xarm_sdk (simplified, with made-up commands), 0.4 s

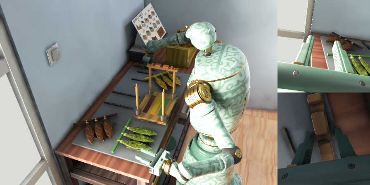R 630 -431 28, 34 -3 -94, -9 -100 0, 42. L 271 541 207, 99 -15 0, -15 -99 0, 36. Base. Camera -56 1263 1156, 32 -73 -60, -93 -37 -5
right.set_servo_cartesian([629.5, -431.4, 27.7, -179.7, -20.0, -5.5])
right.set_gripper_position(325)
left.set_servo_cartesian([271.1, 541.3, 207.1, -75.1, -89.8, -113.7])
left.set_gripper_position(281)
base.move(0.0, 0.0, 0.0)

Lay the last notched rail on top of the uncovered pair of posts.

right.set_servo_cartesian([629.9, -431.6, 28.0, -179.8, -20.0, -5.5])
right.set_gripper_position(15)
left.set_servo_cartesian([271.1, 541.4, 207.1, -74.8, -89.8, -114.0])
